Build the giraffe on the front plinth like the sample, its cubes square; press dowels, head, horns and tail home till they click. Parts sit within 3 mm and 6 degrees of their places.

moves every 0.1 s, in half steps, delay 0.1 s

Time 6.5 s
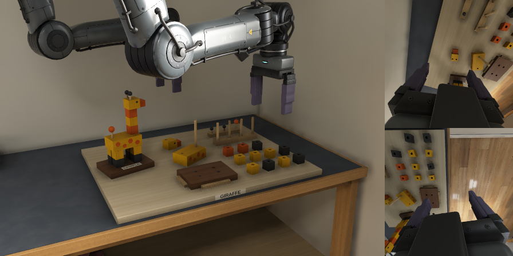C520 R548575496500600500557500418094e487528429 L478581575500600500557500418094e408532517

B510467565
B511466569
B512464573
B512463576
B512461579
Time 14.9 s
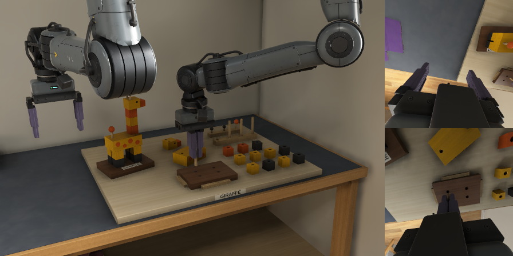C520 R499612508500600500592500540007e580533475 L416586487500600500590500544094e470532414

R500500500
hold
hold
hold
hold
R500512500500512500500
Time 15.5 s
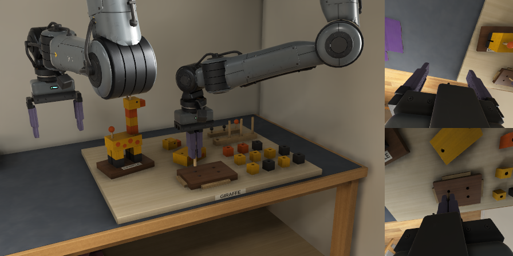C520 R499612508500600500591500541007e579533476 L416586487500600500590500544094e470532414

R500524500500518500500
R501524498500500500500
R500516500500476500500
R502508501500464500500
R502506501500464500500
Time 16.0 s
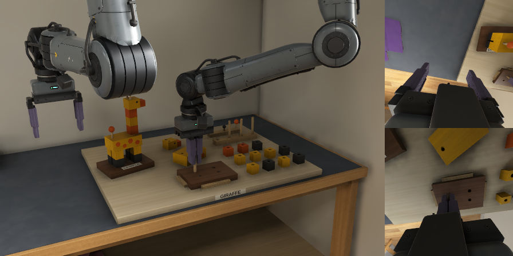C520 R499617508500600500589500545007e578533475 L416586487500600500590500544094e470532414

R502510501500464500500
R502512501500466500500
R503510499500478500500
hold
R503508499
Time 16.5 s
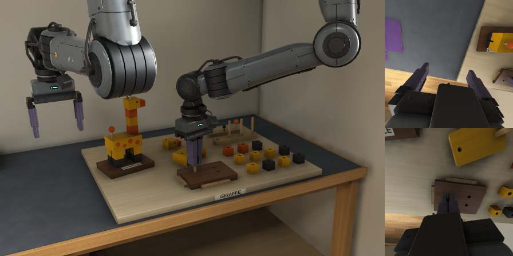C520 R499618508500600499574501567007e579533477 L416586487500600500590500544094e470532414

hold
hold
R502502501
R499500502501500498513
R499498502
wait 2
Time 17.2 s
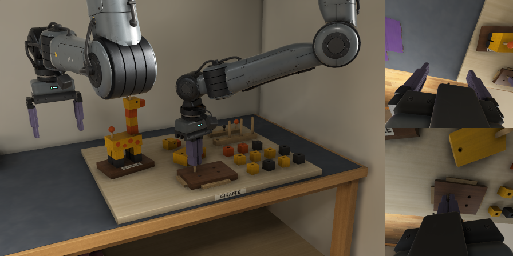C520 R499618508500600500574500567007e579534478 L416586487500600500590500544094e470532414

hold
hold
R500498500
R500486500
R500470500
R501456498
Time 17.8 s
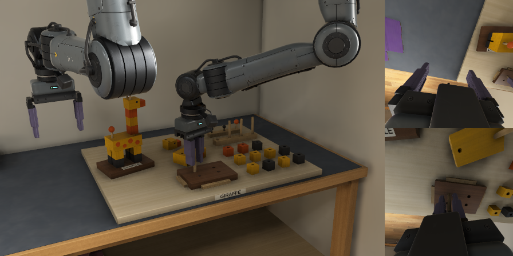C520 R499616508500600500574500567020e579534478 L416586487500600500590500544094e470532414

R503448499
R502458501
R500474500
R500488500
hold
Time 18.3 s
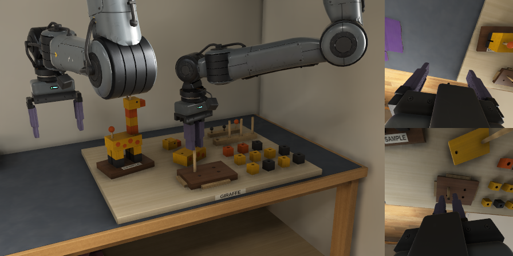C520 R499606508500600500574500567020e583533479 L416586487500600500590500544094e470532414

R500500500
R498500499500500500480
hold
R500500500
hold
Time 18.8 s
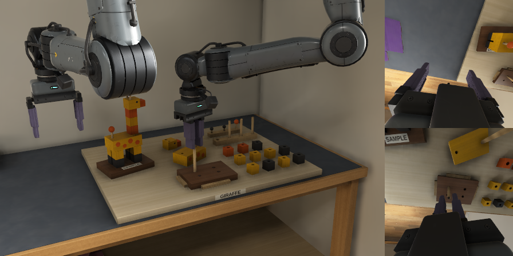C520 R499605508500600500574500567018e583533479 L416586487500600500590500544094e470532414

hold
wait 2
R500506500
R500510500
R500512500
R500512500
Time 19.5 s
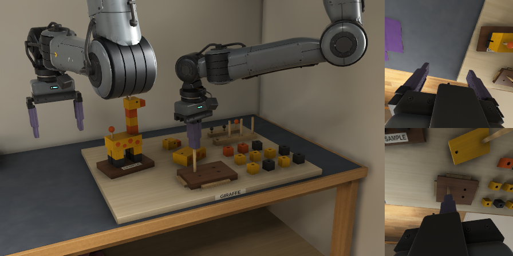C520 R499606508500600500574500567000e582533479 L416586487500600500590500544094e470532414

R503518499
R509528496
R513534493
R516538490
R516538490
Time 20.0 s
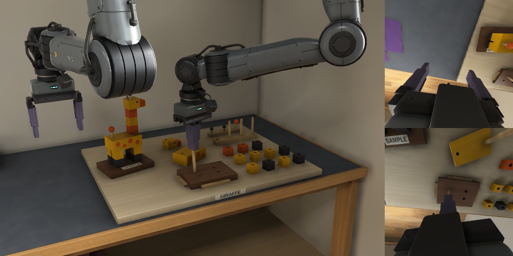C520 R498607509499600500574500567000e582533478 L416586487500600500590500544094e470532414

R515532492
R508518497
R505506498
R503504499
R502504501
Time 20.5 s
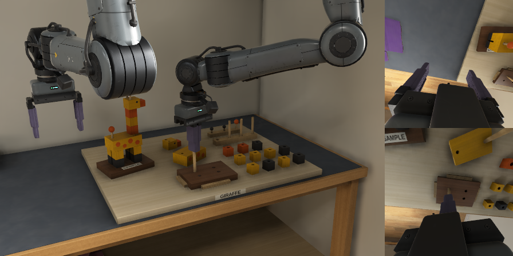C520 R499608508500600500574500567000e582533478 L416586487500600500590500544094e470532414

R502504501500500500500
hold
hold
hold
R504500502500500500520
R507490508
